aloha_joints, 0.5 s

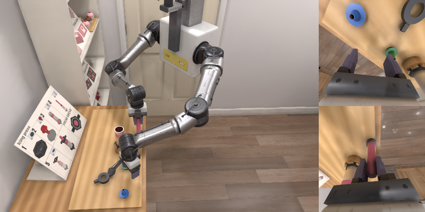R joints 65 1 -76 88 61 -96 24, 466 121 131, 5 9 -99, -84 53 0, 23. L joints 79 34 -94 58 87 -76 -159, 662 320 88, 0 0 -100, -6 -100 0, 68. Torso joints 408. Base. Camera 991 884 1031, -50 -57 -65, -76 65 1
[1.371, 0.599, -1.634, 1.006, 1.520, -1.333, -2.778, 0.72, 1.130, 0.012, -1.330, 1.537, 1.071, -1.673, 0.412, 0.25, 0.408, 0.000, 0.000, 0.000]

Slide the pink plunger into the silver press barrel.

[1.371, 0.598, -1.634, 1.004, 1.520, -1.333, -2.780, 0.72, 1.182, -0.004, -1.280, 1.540, 1.114, -1.733, 0.443, 0.21, 0.408, 0.000, 0.000, 0.000]
